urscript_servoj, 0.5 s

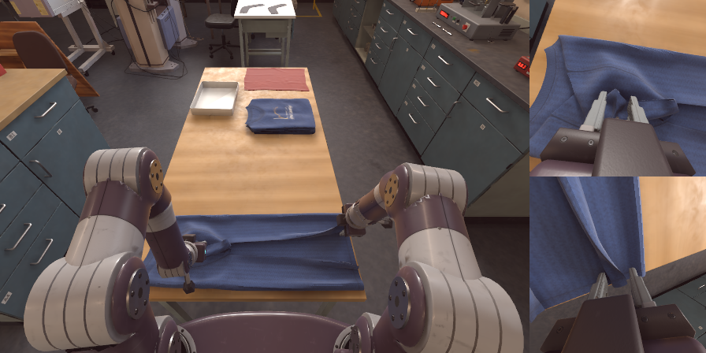R joints 14 9 67 80 45 7 -149, 453 -271 834, 33 0 -94, 94 0 33, 40. L joints 5 16 54 121 1 -46 -7, 378 222 840, 57 7 -82, 2 -100 -7, 40. Torso joints 697. Base. Head 0 48. Camera 21 0 1571, 67 0 -74, 0 -100 0
servoj([0.2528, 0.1622, 1.1762, 1.3908, 0.7910, 0.1199, -2.5939]) # right
rq_move(146) # right
servoj([0.0946, 0.2735, 0.9432, 2.1063, 0.0175, -0.7999, -0.1165]) # left
rq_move(147) # left
set_torso([0.697])
set_base([0.000, 0.000, 0.0000])
set_head([0.0006, 0.8382])

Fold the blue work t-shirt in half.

servoj([0.2634, 0.1112, 1.1800, 1.4537, 0.7753, 0.1211, -2.5898]) # right
servoj([0.1006, 0.2316, 0.9028, 2.1473, 0.0063, -0.7304, -0.1108]) # left
